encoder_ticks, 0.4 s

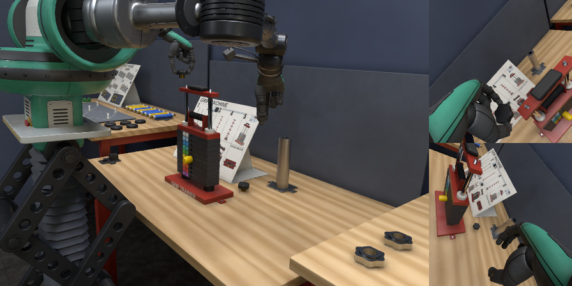R joints 97 74 -102 114 92 -47 -7, 460 -224 299, -1 -1 -100, 71 71 -2, 44, tips 15 17 124, 24 76 125, 7 76 125, -10 40 66, -21 39 59. L joints 57 55 -38 126 61 -91 39, 445 172 405, -1 0 -100, -97 26 1, 23, tips 15 -20 124, 15 -72 125, 7 -45 63, -10 -42 56, -22 -42 51. Torso joints 347. Base. Camera -227 -940 483, 57 78 -25, 81 -59 2
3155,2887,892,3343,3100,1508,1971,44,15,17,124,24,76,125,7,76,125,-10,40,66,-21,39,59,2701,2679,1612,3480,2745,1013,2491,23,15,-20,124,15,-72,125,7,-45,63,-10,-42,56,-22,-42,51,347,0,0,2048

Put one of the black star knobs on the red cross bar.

3155,2887,892,3343,3101,1508,1970,44,15,17,124,23,77,125,7,76,125,-10,40,66,-21,39,59,2697,2673,1605,3485,2732,1015,2498,7,15,-35,121,17,-57,122,7,-45,63,-10,-42,56,-22,-42,51,347,0,0,2048
